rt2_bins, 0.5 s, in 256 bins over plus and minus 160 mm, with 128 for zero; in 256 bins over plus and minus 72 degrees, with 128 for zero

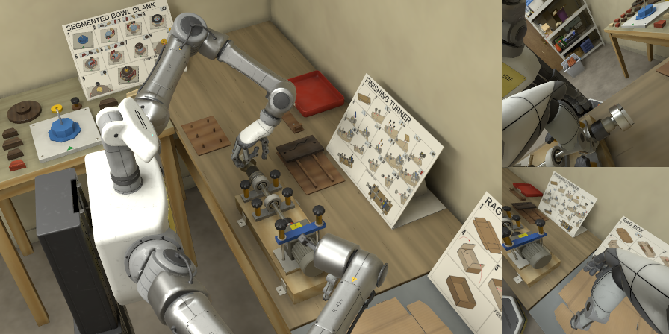R 477 -263 248, -22 12 -97, 89 43 -14, 89, tips 10 -2 134, 25 104 136, 6 104 135, -12 104 131. L 416 344 151, 0 0 -100, 99 13 0, 60, tips 12 -13 134, 26 -89 136, 7 -89 135, -11 -43 72. Base. Camera 127 -1173 1492, 14 73 -66, 96 -26 -9

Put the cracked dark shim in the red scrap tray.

0 128 128 128 128 128 128 36 128 128 128 128 128 128 128 128 128 128 128 128 136 135 129 128 128 120 101 128 128 128 128 127 128 128 127 128 128 128 128 128 128 128
